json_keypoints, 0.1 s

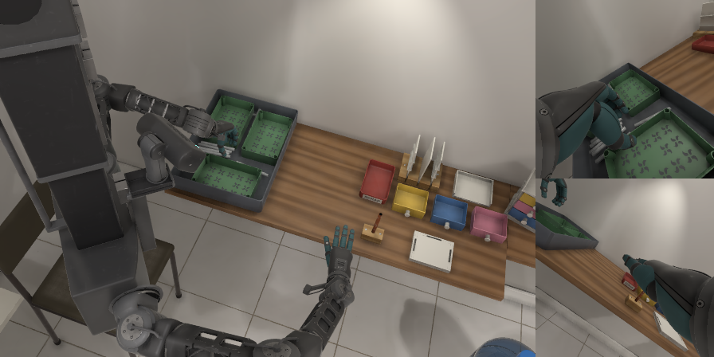R 630 -140 105, 29 37 -88, 51 72 47, 30, tips 56 104 74, 27 144 97, 4 153 102, -18 145 97. L 464 363 150, 13 -14 -98, -77 -64 -1, 45, tips 15 -17 125, 21 -77 125, 4 -77 125, -12 -77 122. Base. Camera 63 -747 1500, 28 55 -79, 92 -38 6
{"right": {"points": [596.0, -185.1, 211.3, 617.9, -158.4, 93.7, 643.1, -122.6, 116.9], "thumb": [55.9, 104.0, 74.0], "index": [27.1, 143.8, 96.8], "middle": [4.1, 153.3, 102.0], "ring": [-17.6, 145.1, 97.5]}, "left": {"points": [448.7, 380.6, 267.8, 439.3, 342.6, 149.8, 489.0, 384.3, 150.2], "thumb": [14.6, -17.0, 124.5], "index": [21.2, -76.8, 125.4], "middle": [4.1, -76.8, 125.5], "ring": [-12.5, -77.3, 121.8]}, "base": [0.0, 0.0, 0.000]}

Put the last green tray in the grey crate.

{"right": {"points": [595.7, -185.0, 211.2, 617.6, -158.3, 93.6, 642.7, -122.6, 116.8], "thumb": [56.0, 104.0, 73.9], "index": [27.3, 143.1, 97.4], "middle": [4.9, 153.8, 101.9], "ring": [-17.7, 145.0, 97.5]}, "left": {"points": [422.0, 370.7, 304.4, 421.7, 321.1, 190.4, 471.5, 363.0, 190.7], "thumb": [14.8, -16.5, 124.5], "index": [21.2, -76.9, 125.3], "middle": [4.1, -77.0, 125.4], "ring": [-12.5, -77.5, 121.8]}, "base": [-0.1, 0.0, 0.000]}
